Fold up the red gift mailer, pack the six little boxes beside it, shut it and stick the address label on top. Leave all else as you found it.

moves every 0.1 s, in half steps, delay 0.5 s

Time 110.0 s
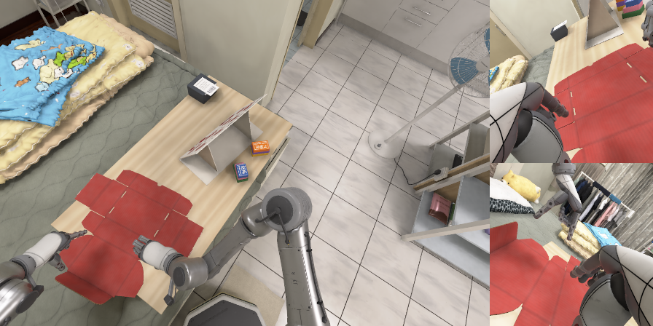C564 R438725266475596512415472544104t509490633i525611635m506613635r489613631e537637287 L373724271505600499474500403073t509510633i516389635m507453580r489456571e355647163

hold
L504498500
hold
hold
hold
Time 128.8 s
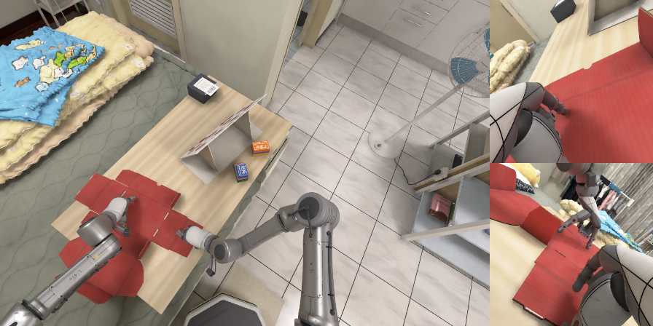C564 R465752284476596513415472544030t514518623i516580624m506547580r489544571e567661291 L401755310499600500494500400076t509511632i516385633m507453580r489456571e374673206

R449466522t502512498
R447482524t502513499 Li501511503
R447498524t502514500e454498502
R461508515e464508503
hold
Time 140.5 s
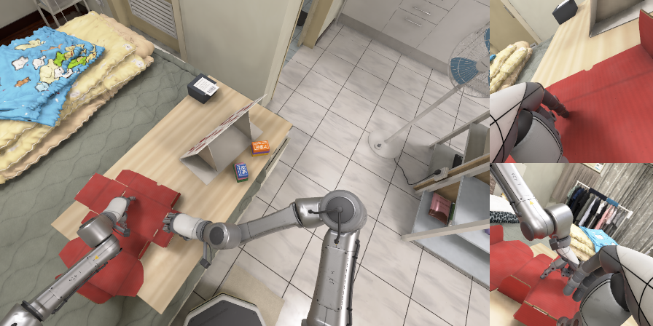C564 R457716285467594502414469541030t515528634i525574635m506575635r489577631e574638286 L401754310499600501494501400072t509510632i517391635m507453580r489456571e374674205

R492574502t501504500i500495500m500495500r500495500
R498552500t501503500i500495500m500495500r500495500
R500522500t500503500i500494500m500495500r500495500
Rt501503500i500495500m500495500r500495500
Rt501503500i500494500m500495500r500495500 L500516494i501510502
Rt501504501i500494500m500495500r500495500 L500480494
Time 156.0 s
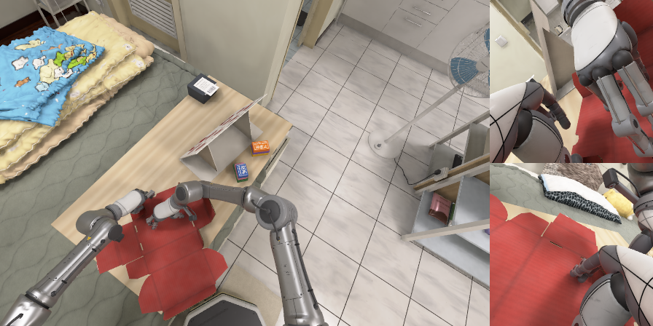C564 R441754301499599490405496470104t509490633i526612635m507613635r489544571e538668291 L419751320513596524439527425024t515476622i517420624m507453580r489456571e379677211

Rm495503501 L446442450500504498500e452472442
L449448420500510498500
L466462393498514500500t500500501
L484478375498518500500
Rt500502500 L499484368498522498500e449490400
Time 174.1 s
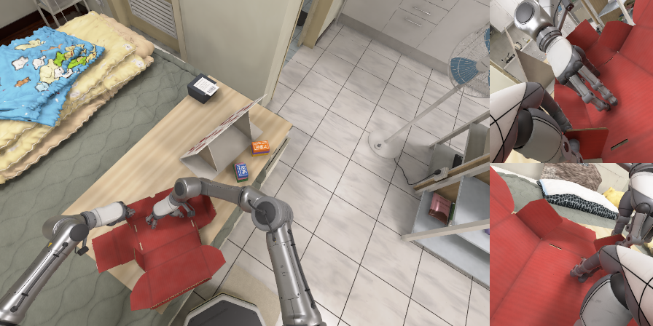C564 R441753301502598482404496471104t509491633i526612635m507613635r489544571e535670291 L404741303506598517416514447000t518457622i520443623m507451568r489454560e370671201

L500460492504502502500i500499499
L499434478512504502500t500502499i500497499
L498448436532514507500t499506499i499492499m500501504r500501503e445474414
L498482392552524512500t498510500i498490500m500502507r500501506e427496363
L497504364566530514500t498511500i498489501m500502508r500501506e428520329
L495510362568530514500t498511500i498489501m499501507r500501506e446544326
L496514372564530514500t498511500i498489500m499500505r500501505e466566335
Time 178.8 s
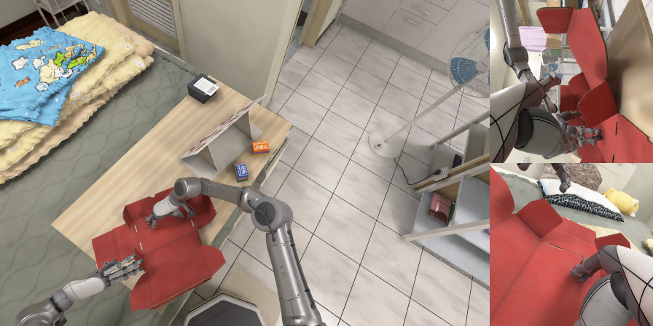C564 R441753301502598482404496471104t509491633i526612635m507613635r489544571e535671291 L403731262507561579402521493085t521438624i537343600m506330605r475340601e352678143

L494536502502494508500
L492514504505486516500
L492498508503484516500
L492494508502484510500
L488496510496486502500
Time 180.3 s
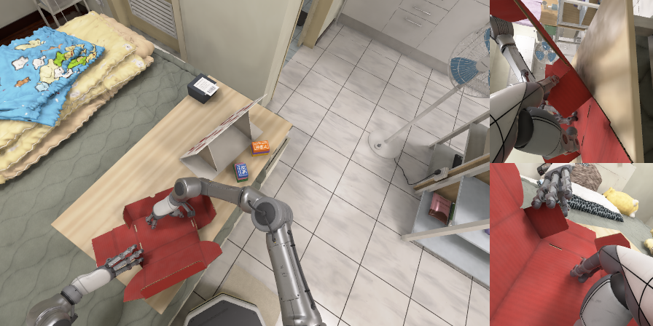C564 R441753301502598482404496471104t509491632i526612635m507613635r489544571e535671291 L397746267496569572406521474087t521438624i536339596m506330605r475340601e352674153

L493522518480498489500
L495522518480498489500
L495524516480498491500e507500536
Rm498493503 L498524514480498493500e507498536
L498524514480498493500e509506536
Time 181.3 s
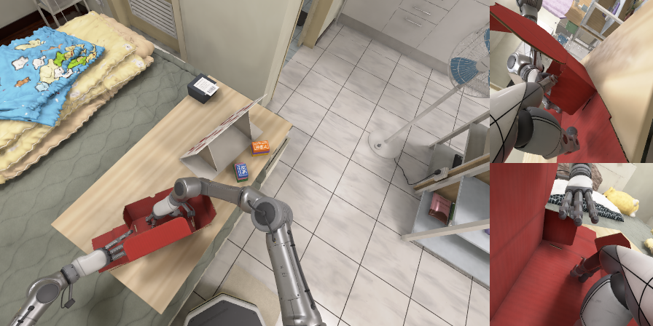C564 R441753301502598482404497471104t509491632i526612635m507613635r489544571e535671291 L396753273515587547414535463088t521438624i535338594m506330605r475340601e355685164

Rm498493503 Lt497513505
R506528496t501506502i500499500m499494502
R498506500498496490500t501509502i500496501m500494501 Lt498513504
R484480507498492490500t502512501i500493500m500491500 Lt498513504
R463458521500484492500t502512500i500491500m500487500
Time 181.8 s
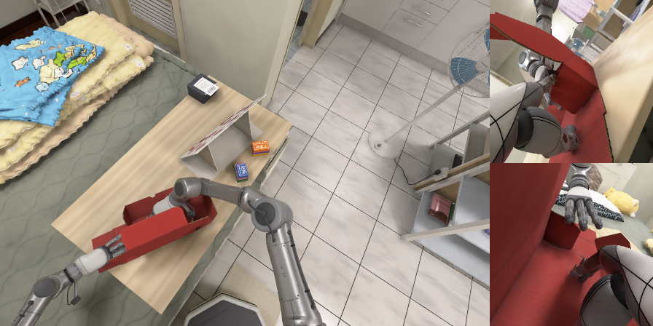C564 R441753301502598482404497471104t509491633i526612635m507613635r489544571e535671291 L397757275524582552420547462086t522435622i534337593m506330605r475340601e357695162

R447444534504478496500t501509500i500490500m500490500
R443440534510480502500t501508500i500490500m500490500
R445434530516490507500t501507500i500490500m500490500
R451434532522500509500t501505500i500490500m500489500
R453442538526506511500t501504500i500496500m500495500
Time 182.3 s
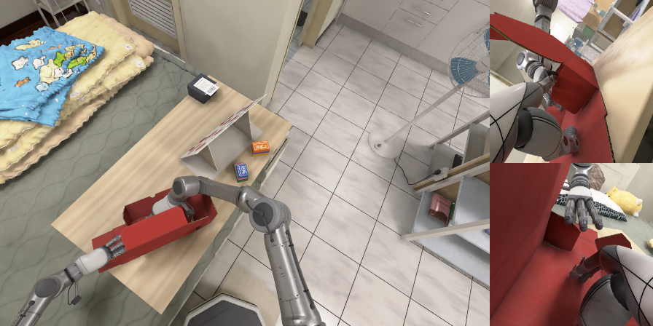C564 R439751303505598481406499467088t510501634i525605636m506606635r489544571e528669289 L397757275523582552420547462088t522438622i534337594m506330605r475340601e357694162

R454462552527510515500t501503500i500496500m500495500
R458482567529514517500t501503500i500496500m500496500
R466508567527516515500t500511499i500494499m500494499r500500499
R472530557524516513500t500499500i500499500m500499500r500499500
R483558535516510511500t500499500i501500500r500500501
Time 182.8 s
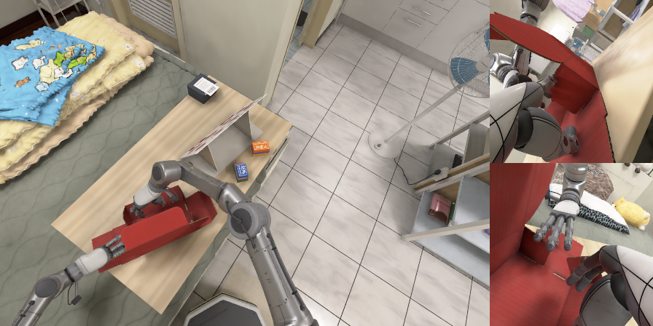C564 R425735312503600494409500458061t512512634i525590636m506590635r489544571e516664285 L397757275523582552420547462088t522438621i534337594m506330605r475340601e357694162

R494576514i500501500r500500501
R506562492502502502500
R513526480498502500500
R515494475494500498500
R515484475488500496500
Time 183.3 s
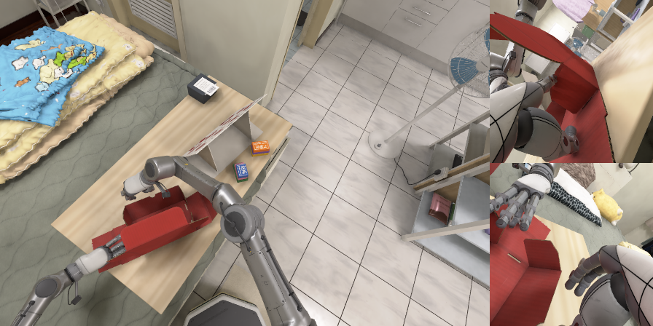C564 R415735328492598516405498469051t513518634i525585635m506585635r489543571e512670283 L397757275523582552420547462088t522438621i534337594m506330605r475340601e357694162

R513484474484498495500
R515488473482498495500
R515492471484498495500
R517494469484500493500
R517498469484500493500i501500500
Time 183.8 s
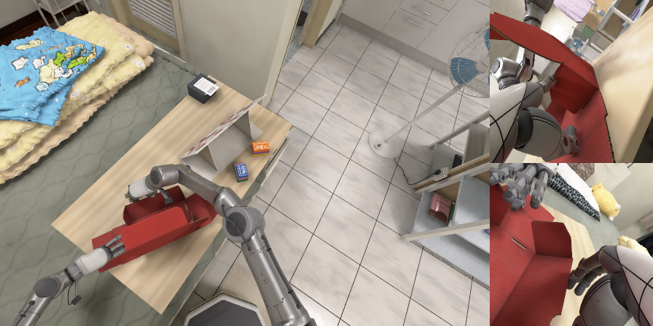C564 R417743325492598515405497470053t513516634i525585635m506586635r489543572e515671285 L397757275523582552420547462088t522438621i534337594m506330605r475340601e357694162

R517502471484500495500i501500501 L500522500500502504500
R511504478488498498500 L498522504484516501500
R506504490 L498520508464534501500
R502504498498500498500i502499500 L498520510454542500500
L498520510456540500500
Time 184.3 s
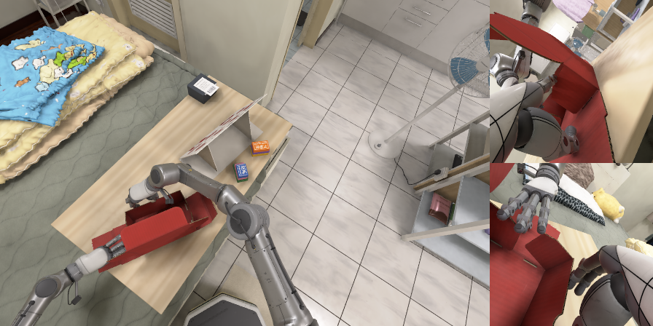C564 R421740316497600500405497470054t513516634i525586635m506586635r489543572e518668286 L397757275523582552420547462088t522438621i534337594m506330605r475340601e357694162

L498520508464530503500e546498606
L498522508474522503500e543496584
L500522506486514504500
Ri501500499 Lt501497498
L500522500t500500499
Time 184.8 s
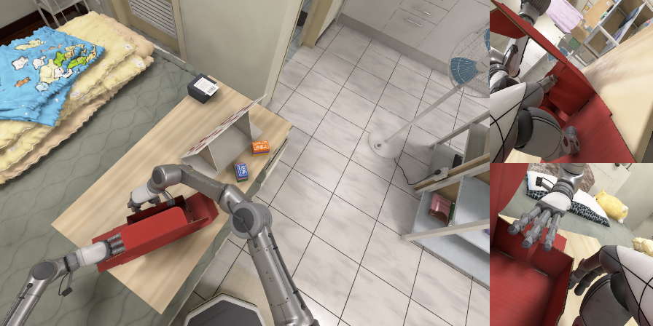C564 R422740314498600495405497470054t513516634i525586636m506586635r489543572e518668286 L397757276534591525414541470089t521439622i535337593m506330605r475340601e362692180

hold
Ri501500500 Lt501497497
R500490500t500502500i500498500m500498500 Lt502493495
R496458510t501505500i500495500m500494500 Lt502489492
R497424516t501509500i500491500m500491500 Lt500500503
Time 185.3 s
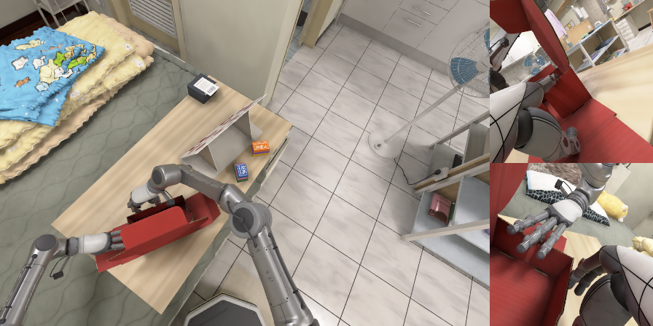C564 R422740313498600495404497471054t513516634i526585635m506586635r489543572e518668286 L397758276537592507411538476088t522438621i538337592m506330605r477338598e367691191

R520412505500494502500t502511500i500490500m500490500
R551422484498486504500t500503500i500497501m501500500e552438514
R581446471498480504500t500509498i499497499m500495498r500500498e579450521 Lt499502503
R601468468496480504500t500499500i500499500m500498500r500500499e599464519 Lr499504505
R613486478496486504500t500502500i500496500m500496500 Lt500499498
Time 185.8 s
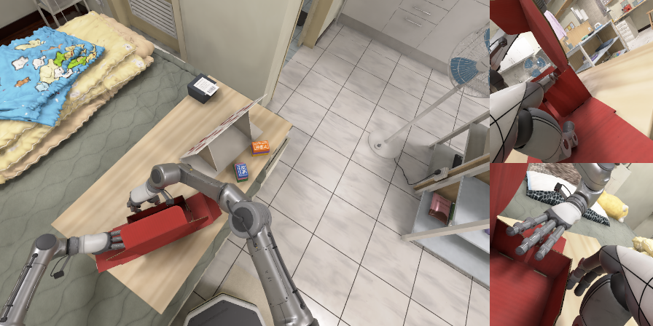C564 R422735315498600495405497470047t513519634i526582635m506582635r489543572e518664286 L397758277539592508411539477080t524429614i538336591m506330605r477337596e367692191

R616494490496492504500t500501501m500497501r500500501 Lt499504501
R616502502496498504500i500497500 Lt498508502r499502503
R616512510494502504500t501510498i499495499m500495499r500500499 Lt499506502i499506510
R609530520t502523493i498488497m500488496r500500497 Lt498510503
R595554525t500501500i500499500m500499500r501500500 Lt498512504r499503504
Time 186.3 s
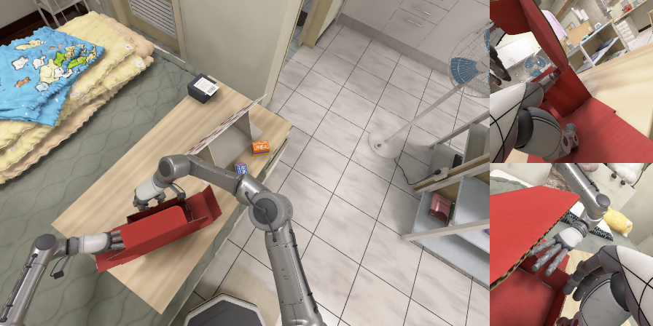C564 R438720309496600494409494458030t515528633i526574635m507574635r489543571e540651290 L397758277539592508411539477084t522433621i538336591m506330605r477338597e368692191

R567574522t498492502i501504501m500504501r500500501 Lt498512504
R540584513r500500502 Lt498512504i500505508
R516590505m500503501 Lt498512504
R500582498
R486552494
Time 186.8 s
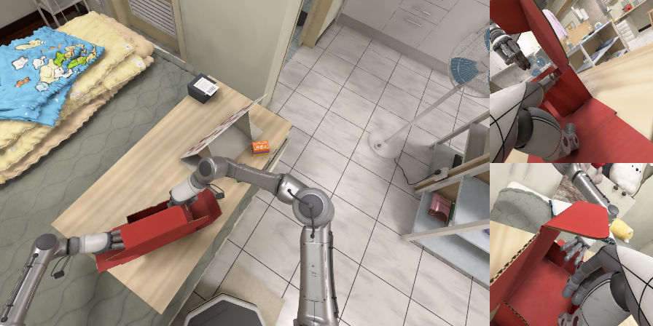C564 R467724311492599492410489458005t518543630i524564633m507564633r489543569e565653291 L398758277538592507411539477086t522435619i538337592m506330605r476338598e368691191

R478520489
R474500487 L498518496498500506500
R476498487
R478498491
R484500493
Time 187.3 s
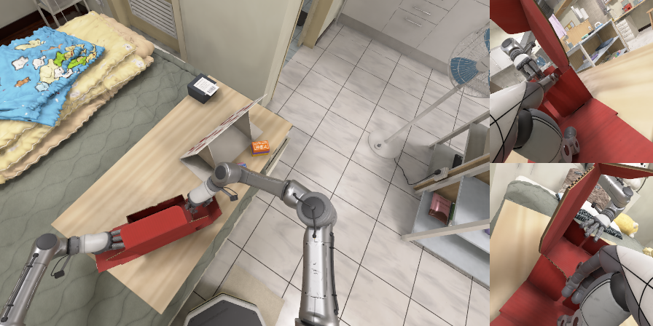C564 R474744314493599491410489458024t515531634i526571635m507571635r489543571e566665291 L398758277538592507411538477091t521441619i538337592m506330605r476338598e367691191

R490500496 Lt502488499
Lt503483496
Lt504481492
L500516494t502492497
R504490500 Lt499505504
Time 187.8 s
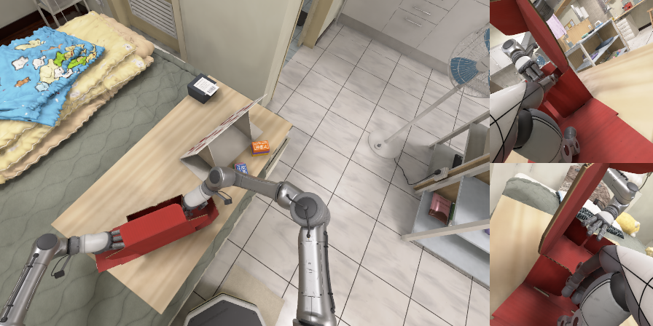C564 R468745311493599491410490458024t515530634i526570635m507571635r489543571e562665292 L398758277537593507411538476091t521441619i537337593m506330605r476338598e367691191

R514454504 Lt497511508
R526418509 Lt498510507
R539402517
R551410522e534446489 L500514496t499503502
R569428530 Lt500503500
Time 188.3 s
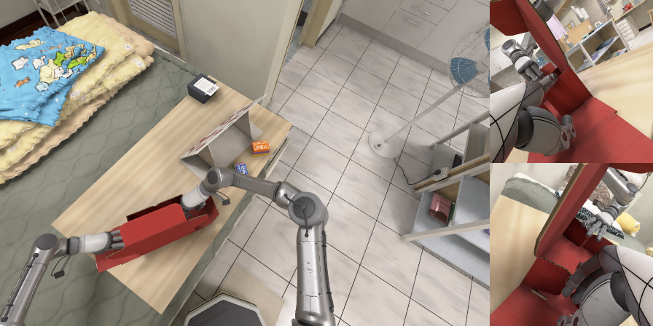C564 R467745311493599491410490458024t515530634i526571635m507571635r489543571e562665292 L397758277538592508411539476074t525423614i536336592m506330605r477337596e367691191

R583450535498500502500 Lt499508502
R597476539496500504500 Lt498512504
R601500540496500506500 Lt498513504
R595520537496500508500 Lt498513504
R579540531496500506500 Lt498511503
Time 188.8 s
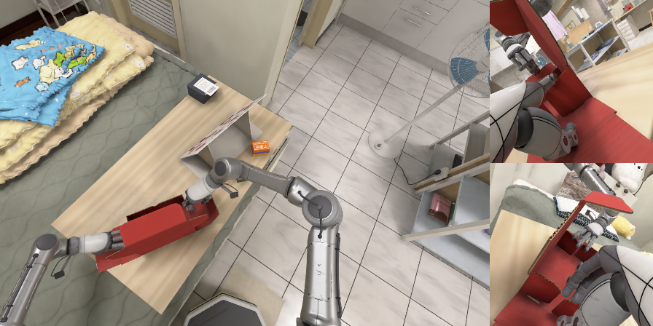C564 R477726315492599492410490458024t515530634i526571635m507571635r489543571e572652289 L397758277538592507411539476084t522433621i536336592m506330605r476337596e367692191

R545570518
R514586504
R496560498
R494522498
Lt502491495
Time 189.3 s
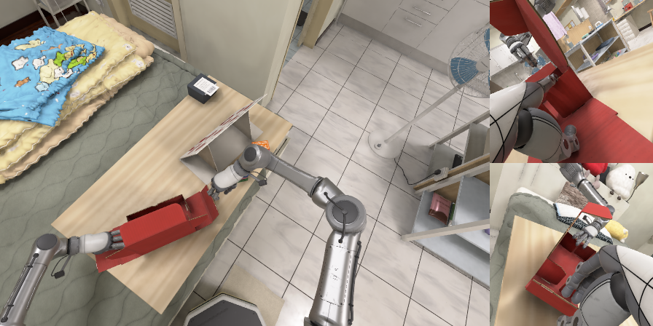C564 R501723324487599489411483458024t515530634i526571635m507571635r489543571e586656285 L398758277537592507411538476088t522438620i536337593m506330605r476338598e367691191

Lt504483489
Lt505477485
Lt501495500
R498498496 Lt498507509
Lt497513512
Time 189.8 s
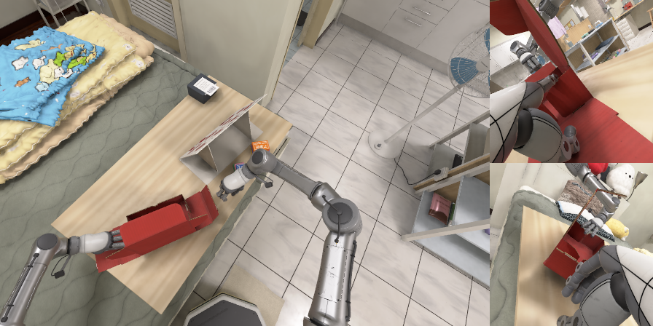C564 R504737326487598488411483458024t515530634i526571635m507571635r489543571e585662286 L398758277537593507411538476090t521440620i537337593m506330605r476338597e367691191

R498498498 Lt498509508
Lt499505504
Lt499503502
Lt500502500
R484518491498500504500 Lt499506501
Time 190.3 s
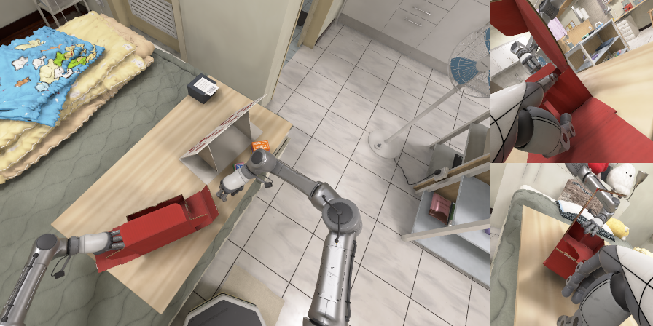C564 R504737325487598488411483458024t515530634i526571635m507571635r489543571e586662286 L397758277538592508411539476078t524427616i536336592m506330605r477337596e367692191

R463546479496500510500 Lt498510503
R451548474494500514500e476546509 Lt498512504
R455524476491500518500 Lt498513504
R461498481491500522500
R465490481491500524500
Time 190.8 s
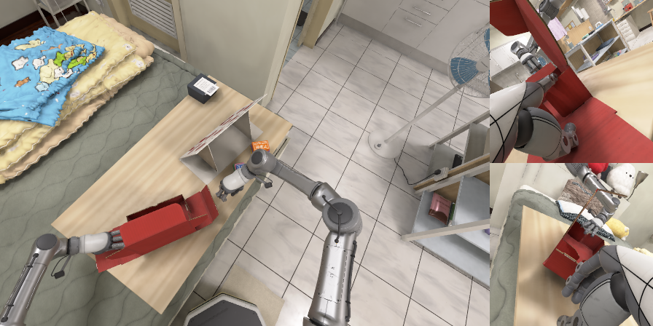C564 R503737325486598488411482459024t515530634i526571635m507571635r489543571e585663286 L397758277538592508411539476085t522434620i536337592m506330605r476337596e367692191

R467488483489500524500
R469482485487500526500
R468478487487500526500
R469476485487500528500
R463476481487500528500
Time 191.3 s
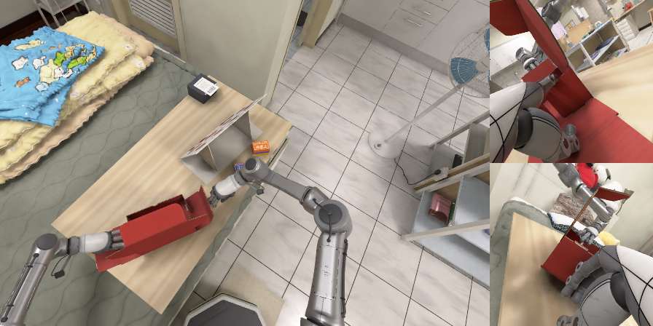C564 R492742320470594481415465460024t515530634i526571635m507571635r489543571e583672287 L398758277537592507411538476087t522437619i537338594m506330605r476338598e367691191

R455478476487502528500
R461484481491500520500m500501500
R478492489496500510500
hold
hold
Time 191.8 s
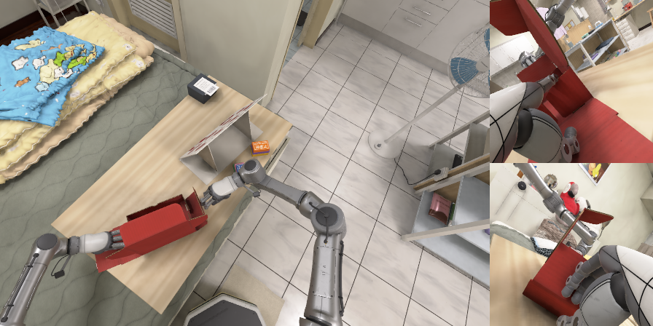C564 R483737316450582471426442465024t515530634i526571635m507570635r489543571e582681286 L398758277537592507411538476090t521440620i537337593m506330605r476338597e367691191

Ri500501501m500502501
hold
hold
R496502498i500501500
hold
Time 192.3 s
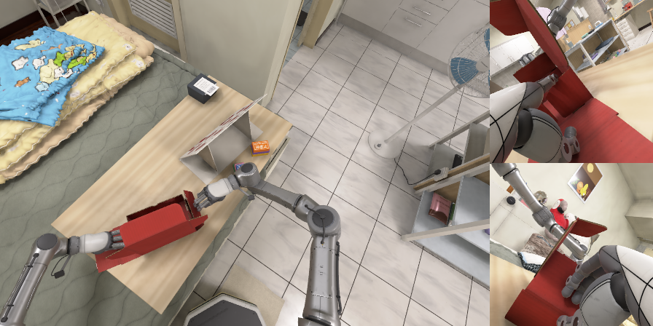C564 R478734313443575468432434468024t515530634i526570635m507571635r489543571e581685286 L398758277537593507411538476090t521440620i537337593m506330605r476338598e367691191

Ri500501500
hold
hold
R476498487498500504500m501500500
R455494476496500508500 Lt499503502
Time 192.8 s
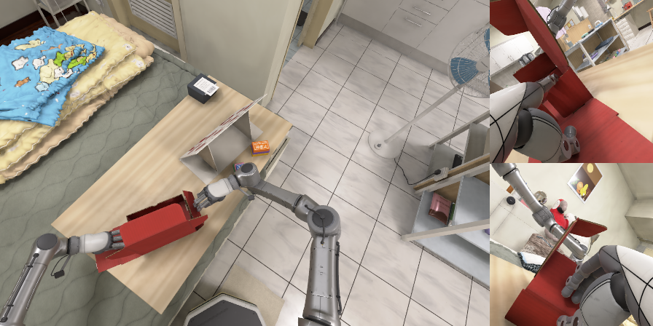C564 R478734313443575468432434468025t515530634i525571636m507572636r489543571e581685286 L398757277537593507410538476089t522439619i537338594m506330605r476338598e367691191

R445496472496500508500 Lt500501502
R449502476500500502500
R459508481504500494500m500501500
R469510483506500486500m499501500
R480512487509500480500
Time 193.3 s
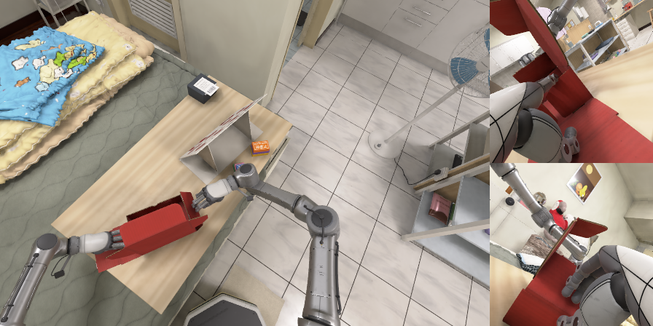C564 R473734311440573467434432469025t515530634i525571636m507571635r489543571e579686286 L398758277537592507411538476090t521440620i537337593m506330605r476338597e367691191

R486510494511500478500i500499500
R490516496513500472500m500501501e478452511
R488520496515500467500
R488522496517500463500
R490520494517500467500
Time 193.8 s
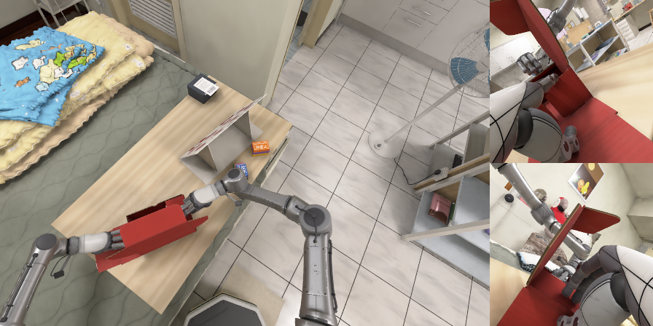C564 R464736307446578469429437467025t515530634i525572636m507571635r489543571e574685288 L397758277538592507411538476089t522438620i537337593m506330605r476338597e367691191

R494512496511500478500m500498500 Lt500501501
Rt500501500i500499499 Lt500500501
hold
Rt500502500 Lt500498500
R500500500502500498500t501507499i500497499m500496499 Lt500497500
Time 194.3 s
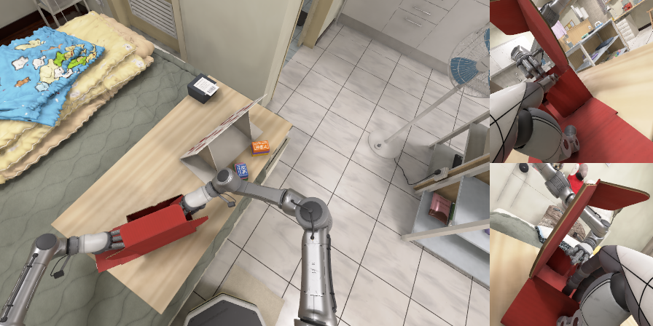C564 R463741306469593480416463461027t515529634i526572636m507573636r489543571e568672291 L397758277537592507411538476087t522437620i537337593m506330605r476338597e367691191

R500502500504500492500t502521494i499490497m500490496r500500498 Lt501497500
R500504498506500488500t504534487i498483495m499483493r500500497
R500502498506500486500t504536484i497483494m499482492r500500497 Lt500498500
R498498498506500486500t503533485i498486495m499486494r500500497
R500498498504500490500t503532485i498486495r500500497
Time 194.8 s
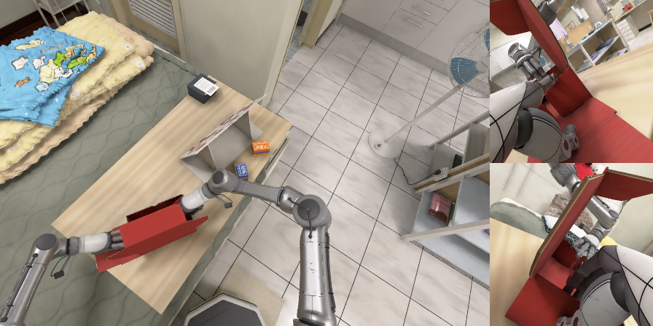C564 R463742306473595482414468460026t515530634i526571635m507572635r489543571e566670291 L397758277538592508411539477086t522435620i537337592m506330605r476338597e368692191

R502498500502500494500t503532486i498485495m499485494r500500497
Rt503533485i497484495r500500497
R504498500t502532485m499484493r500501497
R504498500496502510500t502532485r500501497
R506500502491502520500t502532485
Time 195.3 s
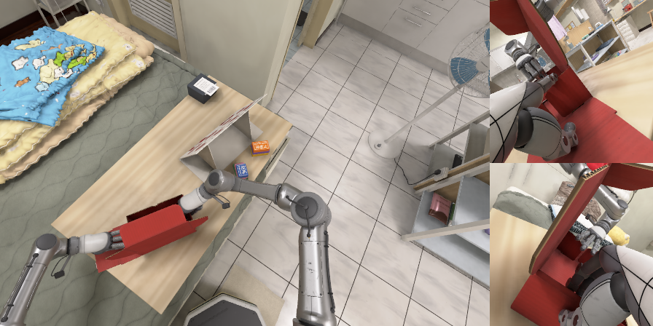C564 R463742306484598487411480459011t517537633i525565633m507565633r489544567e563664292 L397758277538592508411539477083t523432620i537336592m506330605r476337597e368692191

R508502504487500526500t502532485r500501498
R508500504487500528500t502531485i498483493
R508500504487502528500t501531486r500501499
R508500502487502528500t501530486m499482491r500502499
R508502502487500530500t500529486i498481492
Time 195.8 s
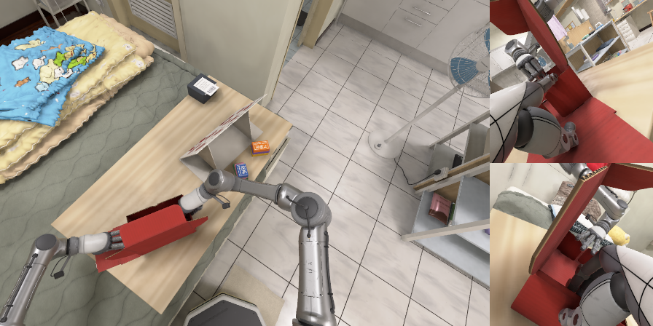C564 R464742306478596484412474459010t517538633i524565635m506565634r489544562e566667291 L397758277538592508411539477083t523432620i537336592m506330605r476337597e367692191

R508504502487500530500t500528487m499481490
R506502502491500520500t500528487
Rt499527488m500480489
Rt499527488i496479491
R502498500498502502500t499526488
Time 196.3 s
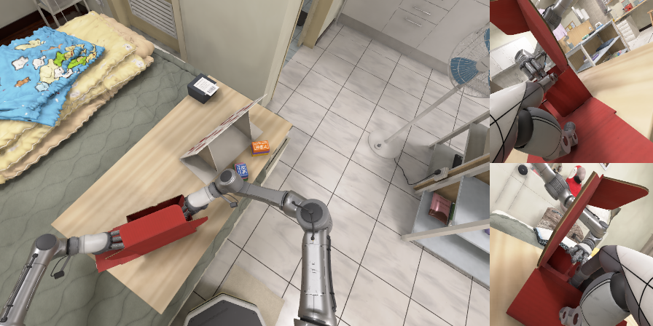C564 R465742307457586474422450463010t517540632i525567635m506567636r489547560e572681289 L397758277538592508411539477083t523432620i537336592m506330605r476337597e367692191

Rt499526488
Rt498526488
Rt498526488m499479488
R500498500502500498500t498526488
R500500500506500490500t498526488
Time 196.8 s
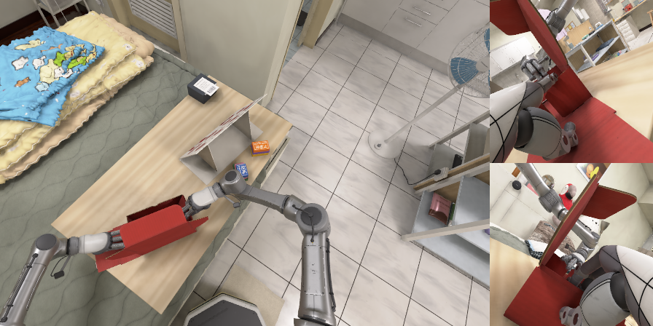C564 R465743307450582471426442466010t517541632i527568636m506567636r489547560e573686288 L397758277538592508411539477083t523432620i537336592m506330605r476337597e367692191

R498502498509500482500t498526489
R496506498509500478500t497525489i496479491
R494510498511500474500t497525488
R492514496513500470500t497526489
R492518496515500467500t497526488
R492524496515500465500t497527489i497482493m501482491
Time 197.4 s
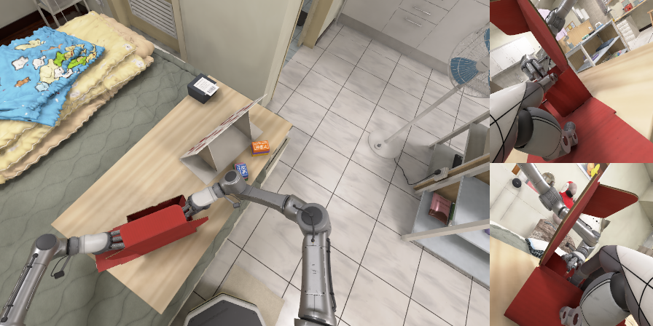C564 R465743307453584474423447464010t517541632i526567635m505567636r489547560e573682289 L397758277538592508411539477083t523432620i537336592m506330605r476337597e368692191

R494532498513502470500t496526488 Li502506509
R496540498t503530486i497485495m501486494
R498540498t503529486i497486495
R498530498t503528487
R498518496t503528487
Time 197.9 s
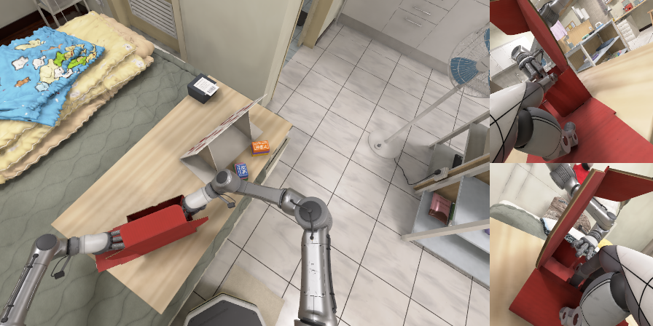C564 R464743307475595483414470459007t517540632i525564634m505564633r489547560e565669291 L397758277538592508411539476083t523432620i536336592m506330605r476337597e368692191

Rt503527487r500499500 Li501506509
R496518496t503527487
R496518496500500498500t503527487
Rt503527487
Rt503527487
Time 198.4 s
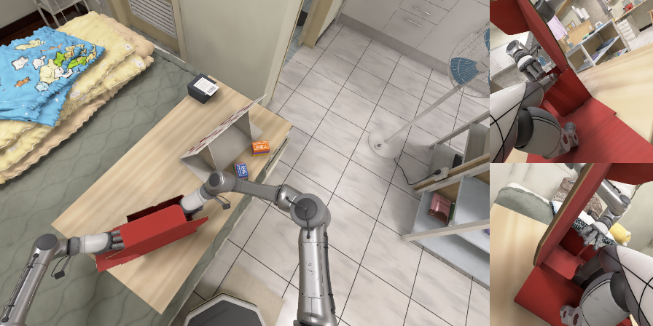C564 R465745307484598488411480459004t518543631i525563634m508563633r489547560e563666292 L398758277538592507411539476083t523432620i537336592m506330605r476337597e368692192

Rt503527487
Rt503527487
Rt503527487
R496520496t503527487
Rt503527487
Rt503527487
Rt503527487
Rt503527487
Rt502524489i498488495m498489495
Rt502522491i499489496m498490496
Rt501520492i499490496
Rt501519492i499491496m500491496
